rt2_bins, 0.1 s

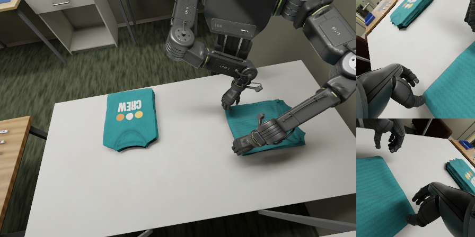R 359 121 99, -18 25 -95, 80 -52 -29, 31, tips 13 17 105, 18 61 105, 3 61 106, -11 62 103, -24 63 92. L 539 214 93, -17 27 -95, -46 83 32, 31, tips 13 -18 105, 18 -61 105, 3 -61 105, -10 -62 102, -23 -63 92. Base. Camera 829 86 815, -38 -24 -89, -40 92 -8

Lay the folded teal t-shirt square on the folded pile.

0 129 125 124 128 132 116 155 128 128 128 128 128 128 128 128 128 128 128 128 128 128 128 128 127 124 128 129 129 157 128 128 128 128 128 128 128 128 128 128 128 128 128 128 128 128 128 128
